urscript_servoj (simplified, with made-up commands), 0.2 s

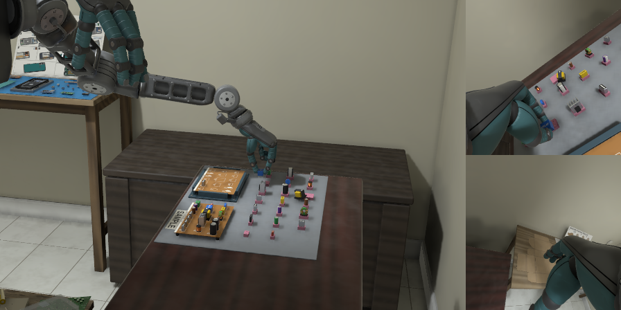R joints 97 24 -70 82 -118 93 -127, 633 -71 507, 0 0 -100, 100 0 0, 96, tips 15 -12 123, 21 106 124, 4 106 125, -13 107 122. L joints -31 43 41 77 61 -45 -15, 304 753 41, 0 0 -100, -89 -46 -1, 3, tips 15 -33 124, 16 -58 126, 6 -44 70, -10 -40 61. Torso joints 443. Base. Camera 1262 -611 682, -58 74 -34, 78 62 2
right: servoj([1.7008, 0.4135, -1.2231, 1.4398, -2.0511, 1.6206, -2.2108])
right: rq_move(0)
right: set_thumb([0.015, -0.012, 0.123])
right: set_index([0.021, 0.106, 0.124])
right: set_middle([0.004, 0.106, 0.125])
right: set_ring([-0.013, 0.107, 0.122])
left: servoj([-0.5326, 0.7527, 0.7070, 1.3480, 1.0656, -0.7929, -0.2666])
left: rq_move(246)
left: set_thumb([0.015, -0.033, 0.124])
left: set_index([0.016, -0.058, 0.126])
left: set_middle([0.006, -0.044, 0.070])
left: set_ring([-0.010, -0.040, 0.061])
set_torso([0.443])
set_base([0.000, 0.000, 0.0000])

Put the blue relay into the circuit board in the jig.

right: servoj([1.7006, 0.4141, -1.2233, 1.4409, -2.0513, 1.6211, -2.2104])
left: servoj([-0.6719, 0.6471, 0.8073, 1.5071, 1.0493, -0.7959, -0.2404])
left: rq_move(255)
left: set_thumb([0.016, -0.042, 0.122])
left: set_index([0.018, -0.048, 0.123])
left: set_middle([0.006, -0.044, 0.068])
left: set_ring([-0.010, -0.040, 0.059])
set_base([0.000, 0.000, -0.0003])
